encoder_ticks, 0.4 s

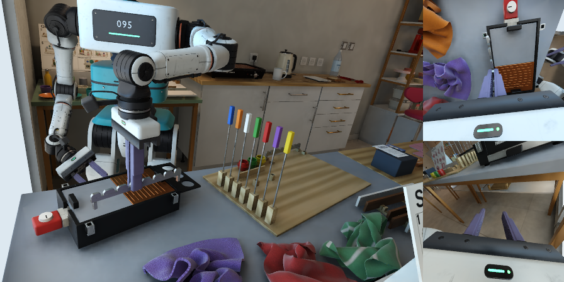R joints -27 12 -11 95 -94 45 -73, 298 -33 676, 42 82 -39, 71 -57 -43, 50. L joints 85 16 -91 57 -92 87 -11, 587 129 891, -2 0 -100, -78 -63 1, 5. Torso joints 371. Base. Camera 1137 244 1241, -92 8 -38, 4 99 11
1740,2189,1920,3132,982,2564,1212,50,3020,2231,1017,2692,1002,3038,1927,5,371,0,0,2048

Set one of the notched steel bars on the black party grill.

1741,2189,1920,3132,983,2565,1211,50,3001,2183,1012,2599,990,3008,1879,0,371,0,0,2048
